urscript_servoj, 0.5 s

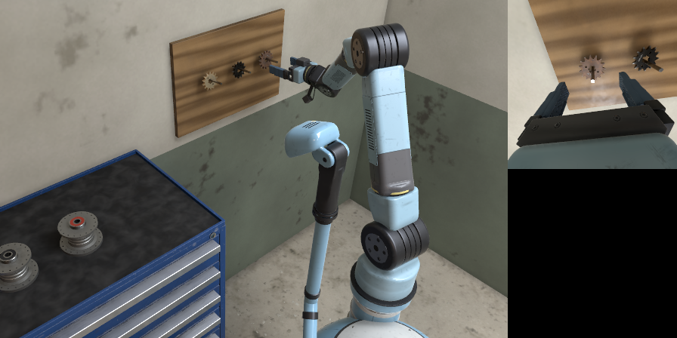R joints -34 19 -22 115 -45 -48 37, 841 304 201, 71 70 -13, -70 71 0, 94. Camera -846 374 1011, 80 1 -60, 4 -100 4
servoj([-0.5946, 0.3269, -0.3770, 2.0151, -0.7781, -0.8413, 0.6436])
rq_move(0)

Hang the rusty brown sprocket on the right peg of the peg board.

servoj([-0.5535, 0.1971, -0.3950, 2.1656, -0.8521, -0.8806, 0.6319])
